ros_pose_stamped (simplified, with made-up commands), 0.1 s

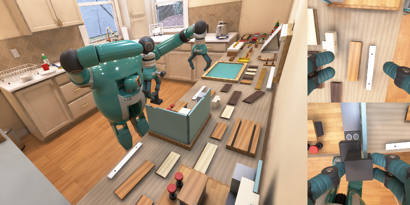R 425 -31 274, 0 0 -100, 25 -97 0, 30, tips 0 -24 145, 12 23 146, -12 24 146. L 402 361 278, 0 -1 -100, -97 -26 0, 63, tips 0 41 140, 12 -39 141, -12 -39 140. Base. Camera 994 -436 639, -71 49 -51, 63 77 -13
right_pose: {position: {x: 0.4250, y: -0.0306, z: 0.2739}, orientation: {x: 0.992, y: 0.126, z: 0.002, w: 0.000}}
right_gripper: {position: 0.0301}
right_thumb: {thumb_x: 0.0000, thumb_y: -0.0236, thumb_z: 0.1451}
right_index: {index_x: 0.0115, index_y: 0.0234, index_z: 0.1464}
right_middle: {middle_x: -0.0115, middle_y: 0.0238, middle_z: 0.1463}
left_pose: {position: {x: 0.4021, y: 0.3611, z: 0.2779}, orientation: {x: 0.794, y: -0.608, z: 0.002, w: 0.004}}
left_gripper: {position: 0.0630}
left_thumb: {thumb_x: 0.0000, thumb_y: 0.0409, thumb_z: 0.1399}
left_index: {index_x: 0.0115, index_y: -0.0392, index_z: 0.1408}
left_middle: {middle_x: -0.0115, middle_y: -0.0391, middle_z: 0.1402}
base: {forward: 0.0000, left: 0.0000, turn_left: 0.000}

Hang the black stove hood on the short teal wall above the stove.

right_pose: {position: {x: 0.4245, y: -0.0286, z: 0.2519}, orientation: {x: 0.991, y: 0.131, z: 0.001, w: -0.002}}
right_gripper: {position: 0.0148}
right_thumb: {thumb_x: 0.0000, thumb_y: -0.0115, thumb_z: 0.1410}
right_index: {index_x: 0.0115, index_y: 0.0125, index_z: 0.1435}
right_middle: {middle_x: -0.0115, middle_y: 0.0138, middle_z: 0.1433}
left_pose: {position: {x: 0.4024, y: 0.3606, z: 0.2779}, orientation: {x: 0.794, y: -0.608, z: 0.002, w: 0.004}}
left_gripper: {position: 0.0622}
left_thumb: {thumb_x: 0.0000, thumb_y: 0.0407, thumb_z: 0.1399}
left_index: {index_x: 0.0115, index_y: -0.0391, index_z: 0.1409}
left_middle: {middle_x: -0.0115, middle_y: -0.0390, middle_z: 0.1403}
base: {forward: 0.0002, left: 0.0000, turn_left: 0.000}
